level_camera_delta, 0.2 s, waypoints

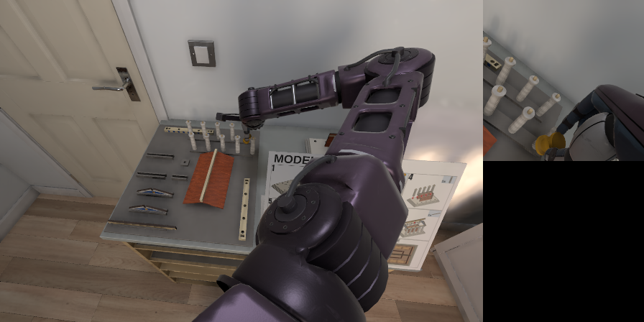R 19 465 497, -5 100 0, 14 0 99, 10, tips 12 23 105, 13 54 106, 5 37 60, -8 34 53, -18 34 48. Base. Head -56 50. Camera 614, 0 77 64, 100 0 0

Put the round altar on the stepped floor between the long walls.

R650480510497553500490t500504499i500496499m500500500r500500500l500500500 B500500500 E501500
